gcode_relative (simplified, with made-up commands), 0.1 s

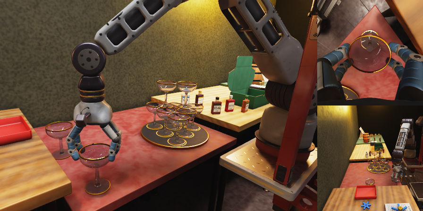R 586 536 122, -1 -1 -100, 65 76 -1, 75, tips 19 -47 147, 18 44 147, -18 43 146, -18 -47 146. Camera 100 741 412, 72 -63 -28, -65 -76 5

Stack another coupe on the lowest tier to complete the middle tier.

G91 G1 X3.4 Y-12.8 Z13.1 A0.0 B0.0 C0.0 S59.8
